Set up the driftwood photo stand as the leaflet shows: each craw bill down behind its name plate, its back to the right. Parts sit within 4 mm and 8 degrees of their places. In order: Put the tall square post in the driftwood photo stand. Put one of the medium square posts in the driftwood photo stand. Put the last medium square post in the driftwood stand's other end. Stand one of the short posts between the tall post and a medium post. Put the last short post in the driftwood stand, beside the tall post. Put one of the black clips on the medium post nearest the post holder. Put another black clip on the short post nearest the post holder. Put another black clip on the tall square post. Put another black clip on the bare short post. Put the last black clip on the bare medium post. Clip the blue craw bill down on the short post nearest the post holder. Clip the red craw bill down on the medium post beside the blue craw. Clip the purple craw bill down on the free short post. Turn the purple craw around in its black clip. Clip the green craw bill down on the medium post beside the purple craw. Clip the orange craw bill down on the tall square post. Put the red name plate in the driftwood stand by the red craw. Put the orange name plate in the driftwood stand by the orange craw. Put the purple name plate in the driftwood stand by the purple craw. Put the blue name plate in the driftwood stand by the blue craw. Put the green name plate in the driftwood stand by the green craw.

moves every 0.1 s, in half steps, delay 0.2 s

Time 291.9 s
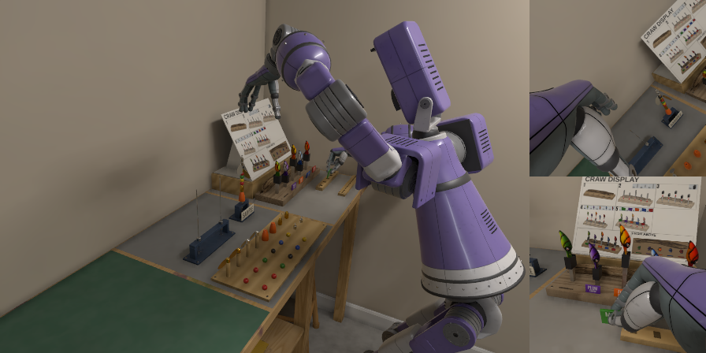C523 R570652633455582464418480554000t514540625i516555626m506544565r490542557e681605612 L498564521500600500570500429096t515512623i521394624m504394625r487393622e533543436

R402520449507504508500
R403522451507504508500
R407526453508504505500
R412526457508504505500
R423522464508504505500
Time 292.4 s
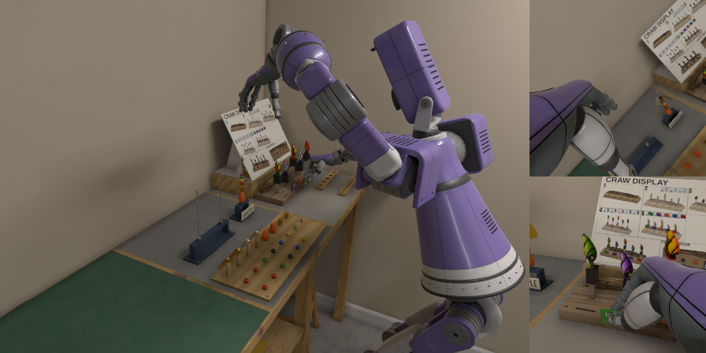C523 R542658619450581471421471555000t514540625i516555626m506544565r490542557e659614615 L498564521500600500570500429096t515512623i521394624m504394625r487393622e533543436

R440518473506504506500
R458514481505502504500
R474512488
R487506494
hold
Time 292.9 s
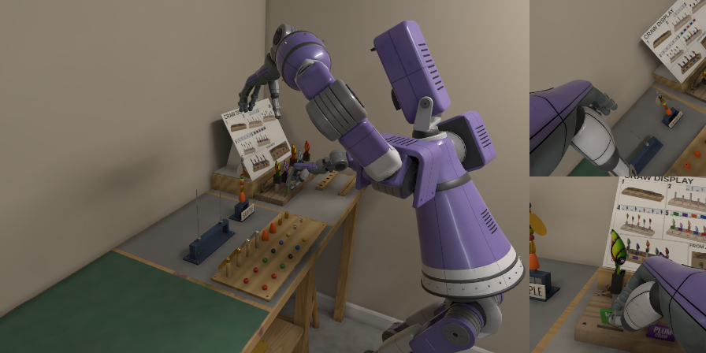C523 R527662612447581475423466555000t514540625i516555626m506544565r490542557e646625611 L498564521500600500570500429096t515512623i521394624m504394625r487393622e533543436

hold
Rt502509497
hold
R500504500501500497500
R500508500500498496500
R498510501
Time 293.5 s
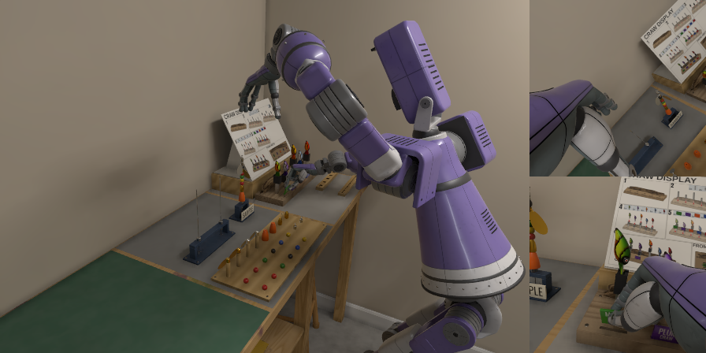C523 R527663612446581476424466555000t515540625i516555626m506544565r490542557e646626611 L498564521500600500570500429096t515512623i521394624m504394625r487393622e533543436

R498508501499498498500
R502506499
hold
R503502498
R502502496
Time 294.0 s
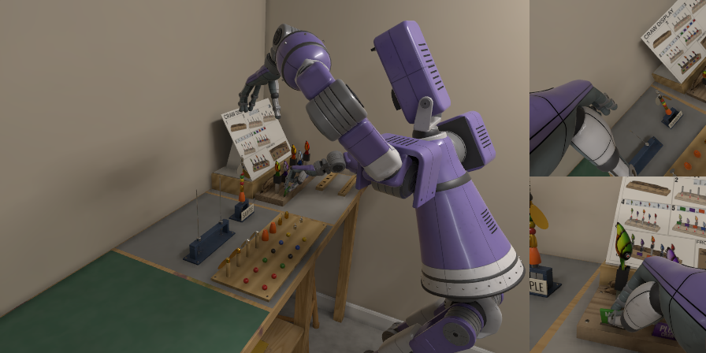C523 R527665611449582475422468554000t515540625i516555626m506544565r490542557e645625611 L498564521500600500570500429096t515512623i521394624m504394625r487393622e533543436

hold
R499502498497500499500
R497504499496500500500
R497504502494498501500
R496506505491496505500
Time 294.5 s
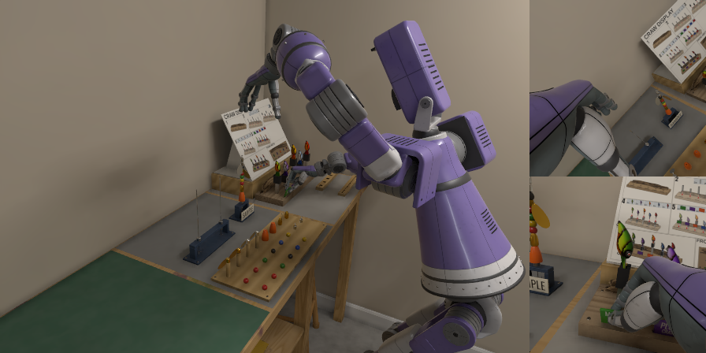C523 R527665611449582474422469554000t515540625i516555626m506544565r490542557e645626611 L498564521500600500570500429096t515512623i521394624m504394625r487393622e533543436

R496508509492496510500
R499510510494498513500
R500500500501500497500
hold
hold
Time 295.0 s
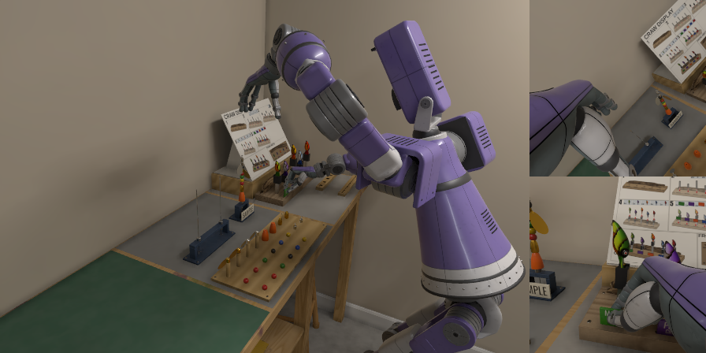C523 R526666612444576467423467554000t517541624i516555626m506544565r490542557e645625612 L498564521500600500570500429096t515512623i521394624m504394625r487393622e533543436

hold
Rt499507498
hold
hold
R500498500502500503500
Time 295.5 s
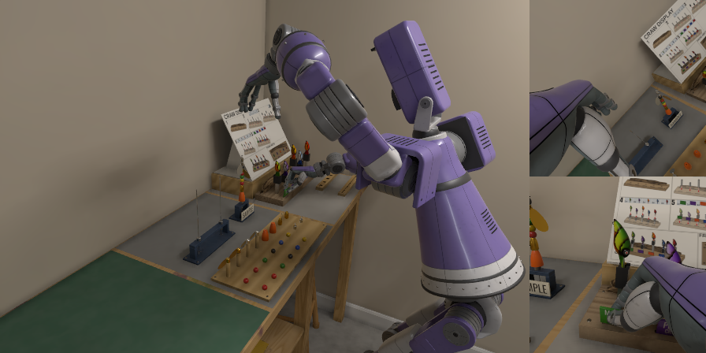C523 R526666612447579469422469554000t516541624i516555626m506544565r490542557e645624612 L498564521500600500570500429096t515512623i521394624m504394625r487393622e533543436

R500498500503500505500
R500500500
R500500500501500502500
hold
hold
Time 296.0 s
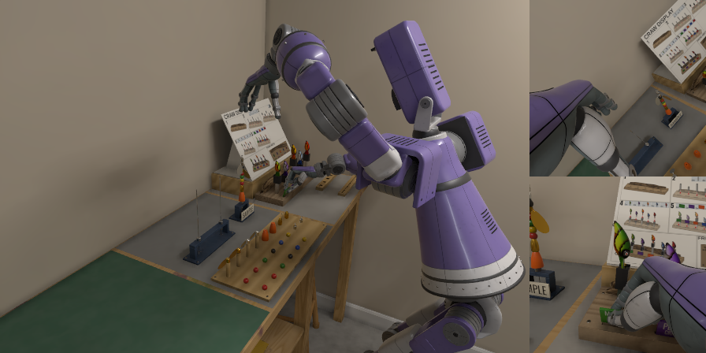C523 R526665612445578470422466553000t515540625i516555626m506544565r490542557e645625611 L498564521500600500570500429096t515512623i521394624m504394625r487393622e533543436

R500494500502504499500
R500486500505506497500
R502482499507506496500
R503484501508506498500
R504490502
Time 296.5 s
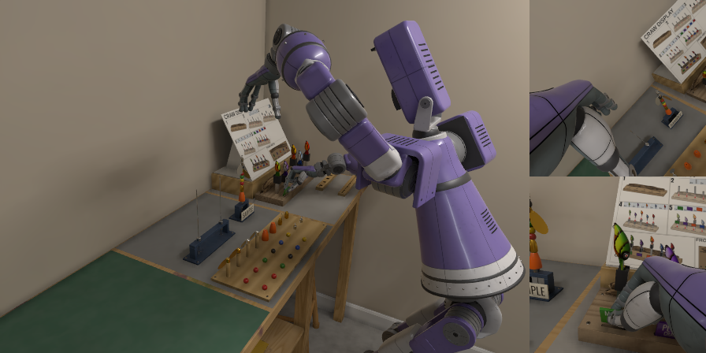C523 R526663612445579473424466555000t515540625i516555626m506544565r490542557e646627611 L498564521500600500570500429096t515512623i521394624m504394625r487393622e533543436

hold
hold
hold
R499502498
R499506498500496496500
R499508498500494493500
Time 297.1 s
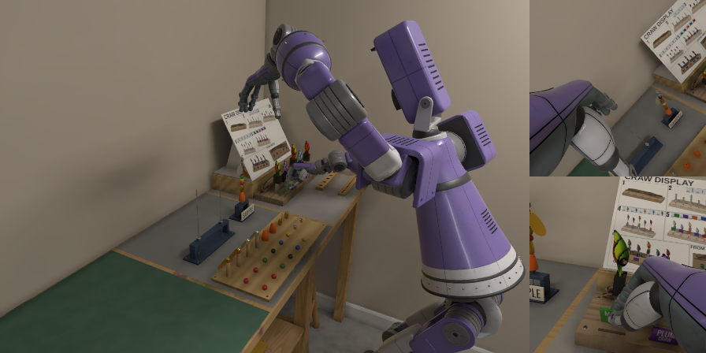C523 R527662612446581477424465555000t515540625i516555626m506544565r490542557e646627610 L498564521500600500570500429096t515512623i521394624m504394625r487393622e533543436

R501508502
R500512500499498498500
R500512500
R500506500
R502504499
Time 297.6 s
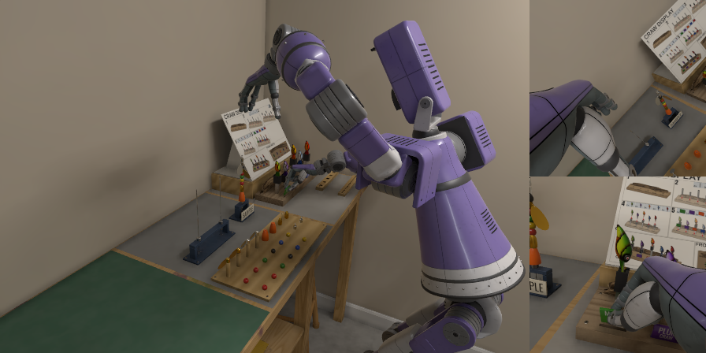C523 R527664612449582475422468553000t515540625i516555626m506544565r490542557e645626611 L498564521500600500570500429096t515512623i521394624m504394625r487393622e533543436

R503504498
R502502496
R502502496
R501502497
R499502498499500498500
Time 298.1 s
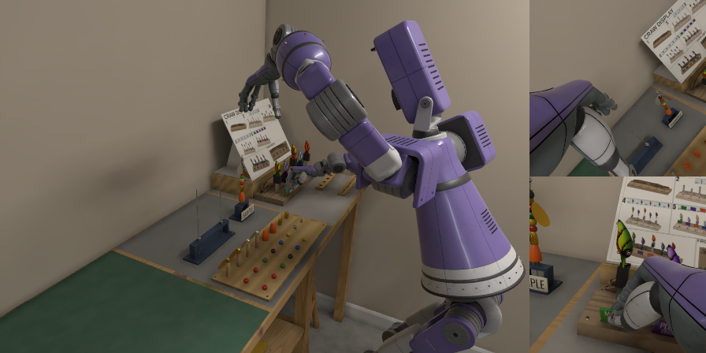C523 R527665611449582475422468553000t515540625i516555626m506544565r490542557e646626611 L498564521500600500570500429096t515512623i521394624m504394625r487393622e533543436

R496502500496498500500
R495504503492498502500
R497506507491498508500
R497508507493496511500
R500510507494496513500
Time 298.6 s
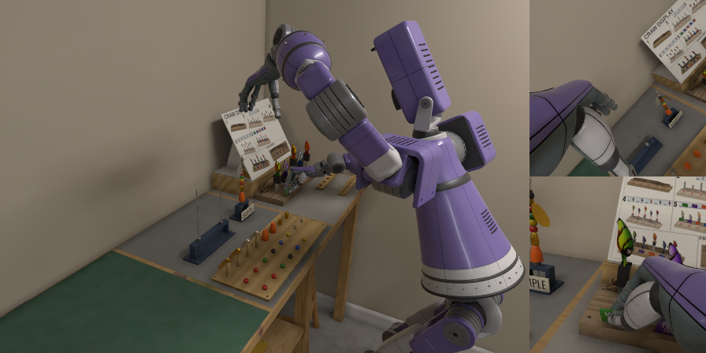C523 R526666611448581471422469554000t515540625i516555626m506544565r490542557e645626611 L498564521500600500570500429096t515512623i521394624m504394625r487393622e533543436

R500508507497498511500
R500506504501500509500
R499502503503500510500t499508498i502491497
hold
hold
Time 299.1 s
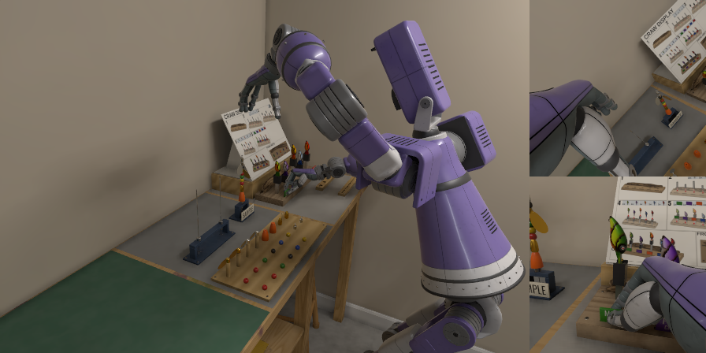C523 R526667613442575468424463553000t516540625i516555626m506544565r490542557e646627610 L498564521500600500570500429096t515512623i521394624m504394625r487393622e533543436

hold
Rt498506498i501492498
Rt499502499i500497499
Rt500499500i500500499
Rt500499500i500501500
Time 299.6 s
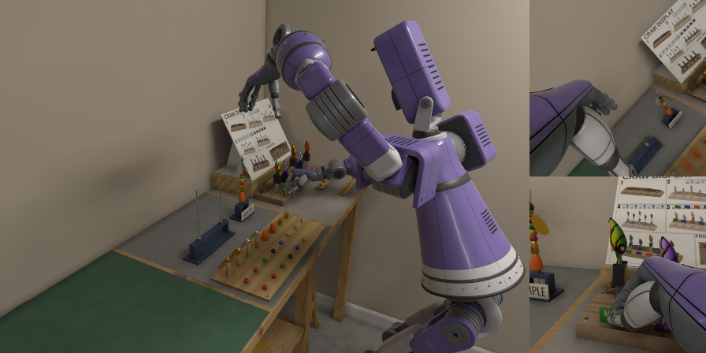C523 R526667613440574468424461553000t516540625i517555626m506544565r490542557e646628610 L498564521500600500570500429096t515512623i521394624m504394625r487393622e533543436

Rt500498500i500502500
Rt500498500i500502500
Rt500494500i500505500m500500501r500500501
Ri499504500m500500502r500499504
Rt499497499i499502499m500498504r500499505
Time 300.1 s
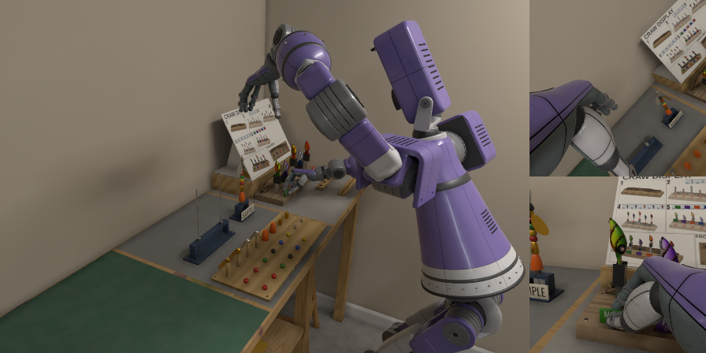C523 R526667613440574469424461553000t516537625i516557626m506544565r490542557e646628610 L498564521500600500570500429096t515512623i521394624m504394625r487393622e533543436

Rm500498505r500499505
R500498500r500499504
R502484499m500500502r500499503
R507468496m500500502
R523456496r500500501
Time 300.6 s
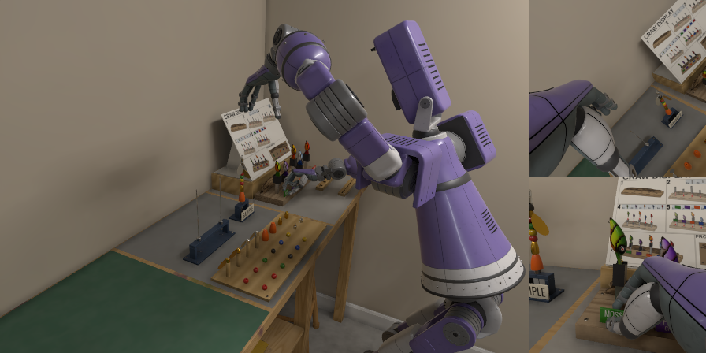C523 R526667613440574468424461553003t515533624i516561625m507542571r490540564e646628610 L498564521500600500570500429096t515512623i521394624m504394625r487393622e533543436

R542452496m500501502
R563446497
R580440497
R589442496m500501501
R591446497
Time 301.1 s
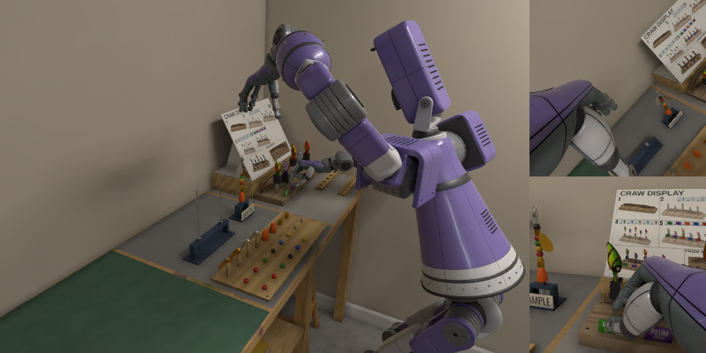C523 R536655612440574469425461553004t515533624i516561625m507543573r490540566e660622612 L498564521500600500570500429096t515512623i521394624m504394625r487393622e533543436

R584454497
R572460497
R556470497
R543478498
R524488497
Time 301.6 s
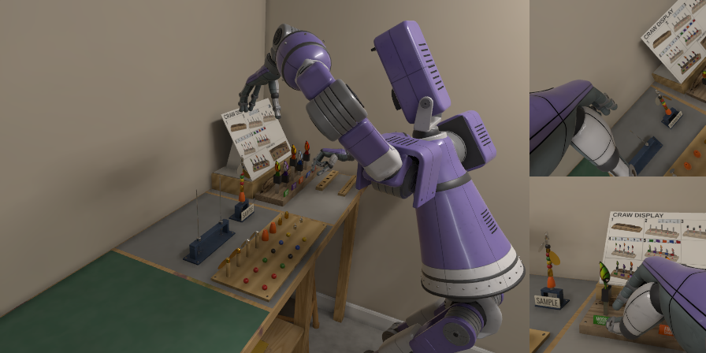C523 R556643611440574469425461553004t515533624i516561625m507544574r490540566e678612611 L498564521500600500570500429096t515512623i521394624m504394625r487393622e533543436

hold
hold
R498500501
hold
hold
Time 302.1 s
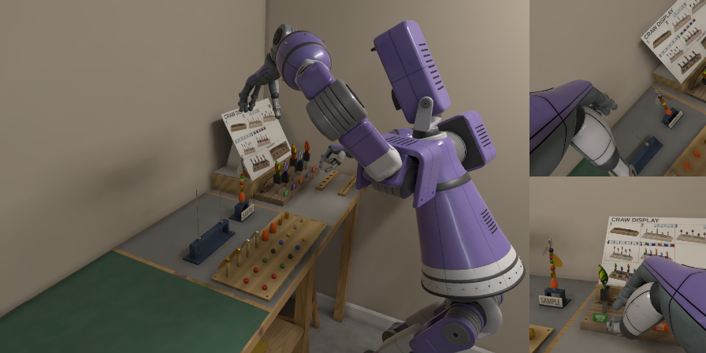C523 R562640611440574469424461553004t515533624i516561625m507544574r490540566e683608610 L498564521500600500570500429096t515512623i521394624m504394625r487393622e533543436

R504512519501502502500
R507524540504506502500
R511534561505508501500
R513542573505510501500
R513548585507512503500
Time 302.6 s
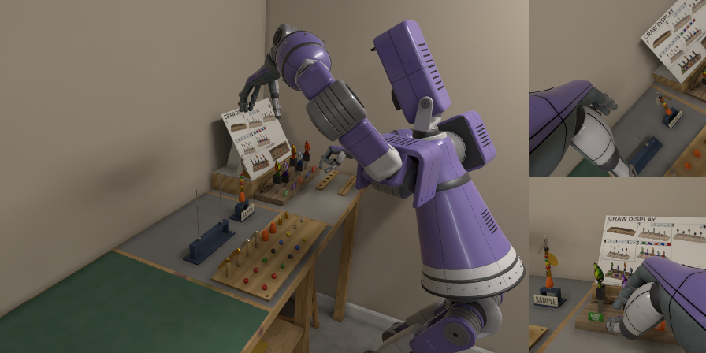C523 R562642615439573471426460553004t515533624i516561625m507544574r490540566e683608610 L498564521500600500570500429096t515512623i521394624m504394625r487393622e533543436

R513554592508514505500
R512554595508514505500
R511554596508514505500
R503552596509512504500
R500556593508512502500
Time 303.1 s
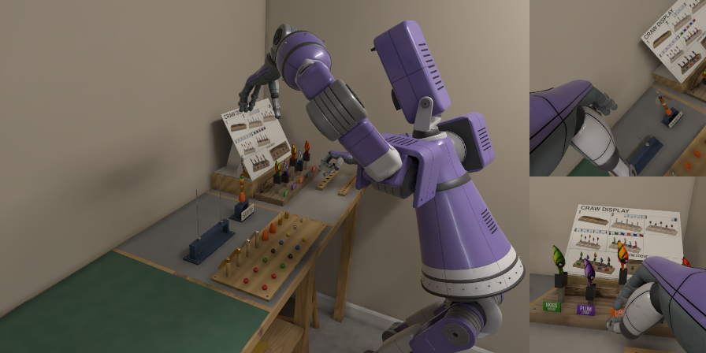C523 R566656639433573483434454559004t515533624i516561625m507544574r490540566e678606613 L498564521500600500570500429096t515512623i521394624m504394625r487393622e533543436

R489546576507512503500
R480536556504510502500
R477524535503506501500
R479512519
R486506508
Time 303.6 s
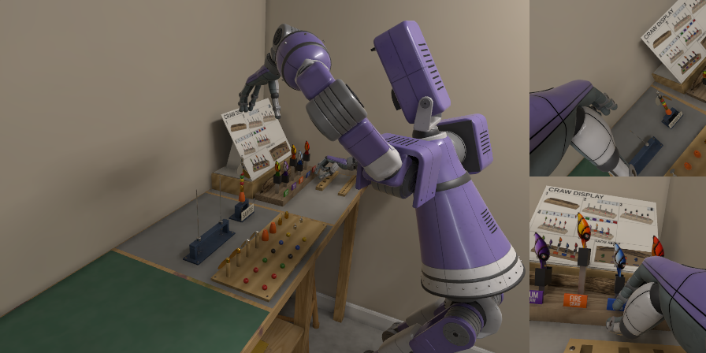C523 R563667659430571492441448562004t515533624i516561625m507544574r490540566e665611615 L498564521500600500570500429096t515512623i521394624m504394625r487393622e533543436

hold
hold
hold
hold
hold
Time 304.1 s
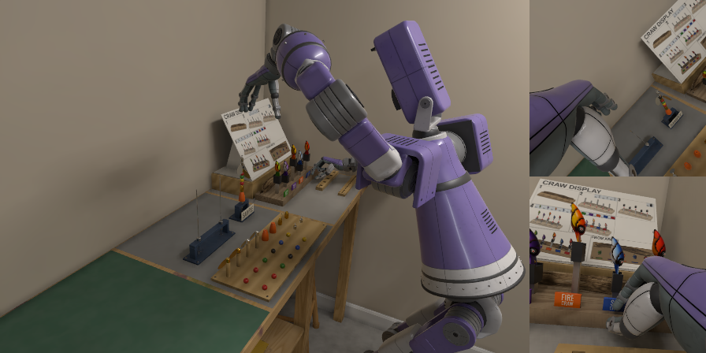C523 R561669661430571493441448562004t515533624i516561625m507544574r490540566e662612615 L498564521500600500570500429096t515512623i521394624m504394625r487393622e533543436

R501502502
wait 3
R497500502
R493500504
R490500503
R490500503
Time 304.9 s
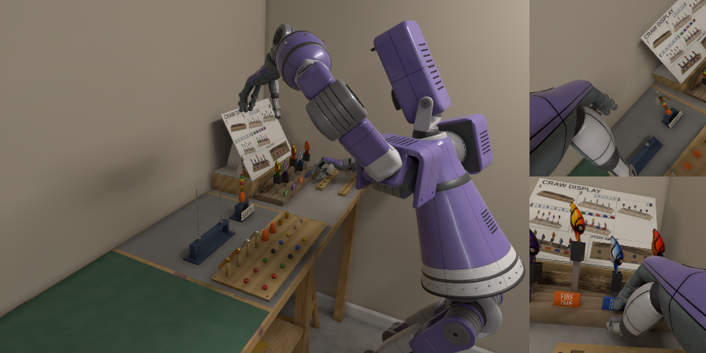C523 R560669661430571493441448562004t515533624i516561625m507544574r490540566e661612615 L498564521500600500570500429096t515512623i521394624m504394625r487393622e533543436

R493500504
R493500504
R495500503
hold
hold
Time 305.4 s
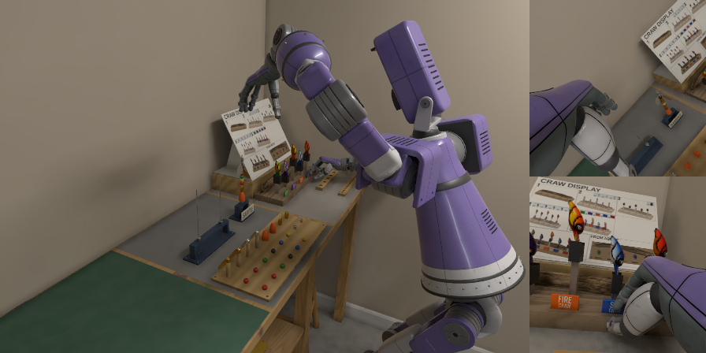C523 R558669662430571493441448562004t515533624i516561625m507544574r490540566e659612616 L498564521500600500570500429096t515512623i521394624m504394625r487393622e533543436

hold
R503500498
R509500495
R514500492
R516500493
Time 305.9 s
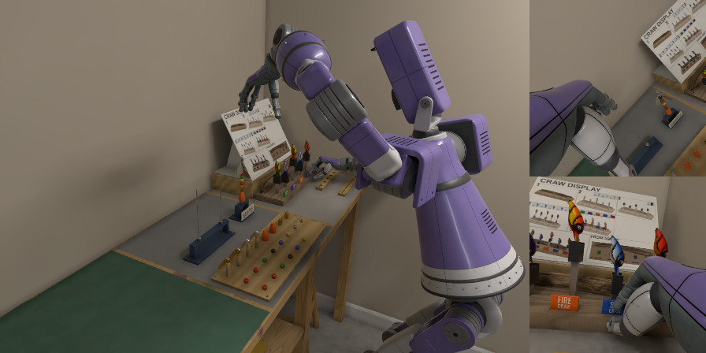C523 R558669662430572493441448562004t515533624i516561625m507544574r490540566e660612616 L498564521500600500570500429096t515512623i521394624m504394625r487393622e533543436

R513500495
hold
hold
hold
hold
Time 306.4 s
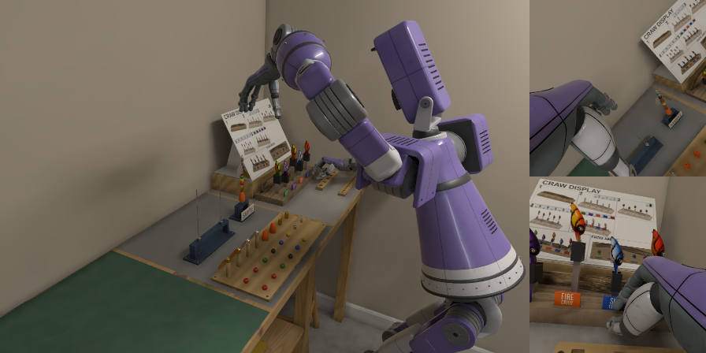C523 R561669661430571493441448562004t515533624i516561625m507544574r490540566e663612615 L498564521500600500570500429096t515512623i521394624m504394625r487393622e533543436

hold
hold
R502498499t500498500i500501500
R510492494t500493500i499507500
R523482488t500492500i499508500
R537474480
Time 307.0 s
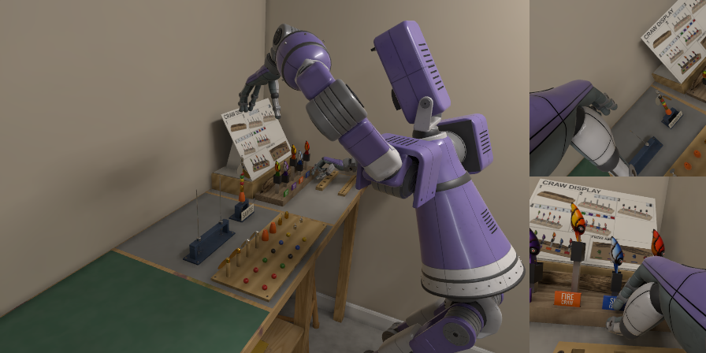C523 R561668660430571493441448562006t515532624i516562625m507544574r490540566e664612615 L498564521500600500570500429096t515512623i521394624m504394625r487393622e533543436

R546464475
R552456467
R560446460
R561440454500500500500
R555438451
